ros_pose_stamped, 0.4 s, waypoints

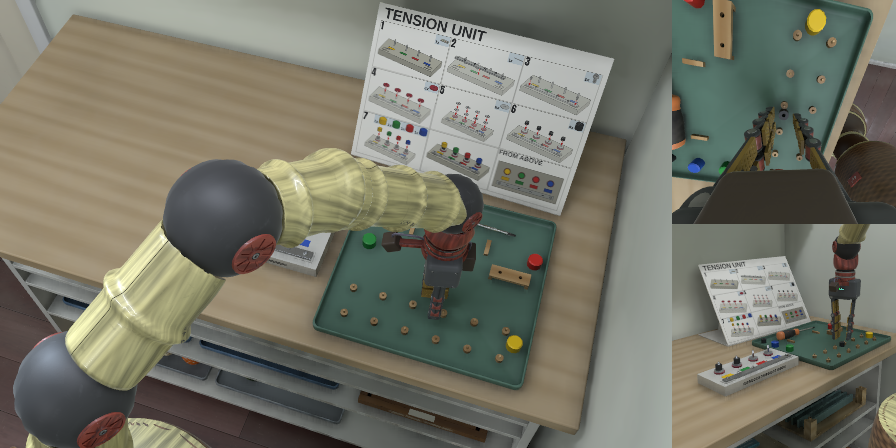R 595 -156 51, 0 1 -100, -86 -51 -1, 29. Camera 35 -401 1153, 44 35 -83, 60 -80 -3
pose: {position: {x: 0.5947, y: -0.1557, z: 0.0511}, orientation: {x: -0.868, y: 0.497, z: 0.001, w: 0.003}}
gripper: {position: 0.0288}

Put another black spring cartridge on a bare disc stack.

pose: {position: {x: 0.5950, y: -0.1575, z: 0.0282}, orientation: {x: -0.868, y: 0.497, z: 0.001, w: 0.004}}
